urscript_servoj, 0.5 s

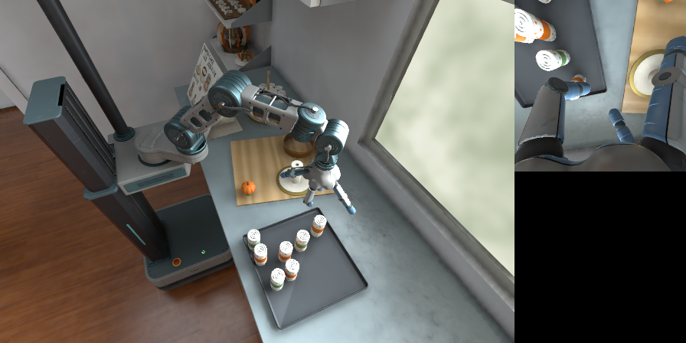R joints 37 9 39 69 0 73 -79, 521 -441 970, -1 0 -100, 84 54 0, 53, tips 0 -36 158, 124 0 138, 0 36 158, -124 0 138. Torso joints 589. Base. Camera 177 -813 1683, 22 59 -78, 93 -37 -2
servoj([0.6443, 0.1579, 0.6724, 1.2050, 0.0065, 1.2706, -1.3804])
rq_move(170)
set_thumb([0.000, -0.036, 0.158])
set_index([0.124, 0.000, 0.138])
set_middle([0.000, 0.036, 0.158])
set_ring([-0.124, 0.000, 0.138])
set_torso([0.589])
set_base([0.000, 0.000, 0.0000])

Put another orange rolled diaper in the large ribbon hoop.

servoj([0.7409, 0.1292, 0.8782, 0.8907, 0.0166, 1.3704, -1.4576])
set_base([0.000, 0.000, 0.0004])
